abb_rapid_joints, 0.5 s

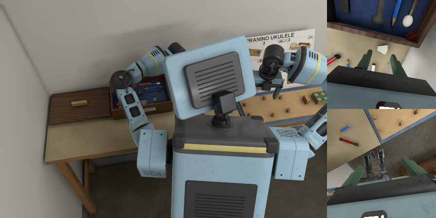R joints -3 136 82 119 -41 98 -104, 322 -174 272, 0 0 -100, 0 -100 0, 110. L joints 134 34 -94 88 -80 93 -22, 565 183 74, -1 0 -100, 97 24 -1, 52. Torso joints 333. Base. Camera -486 137 1183, 62 7 -79, 8 -100 -3
T_ROB_R: MoveAbsJ [-2.5,136.2,81.6,119.1,-40.6,97.6,-104.3], vmax, fine, tool0;
T_ROB_R: g_MoveTo 110.0;
T_ROB_L: MoveAbsJ [133.8,34.0,-94.1,88.3,-80.1,93.3,-22.2], vmax, fine, tool0;
T_ROB_L: g_MoveTo 52.2;
Set_torso [333.2];
Set_base [0.0,0.0,0.0];

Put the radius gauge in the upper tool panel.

T_ROB_L: MoveAbsJ [131.2,33.6,-95.0,88.1,-82.5,90.5,-21.7], vmax, fine, tool0;
Set_base [0.0,-0.1,0.0];
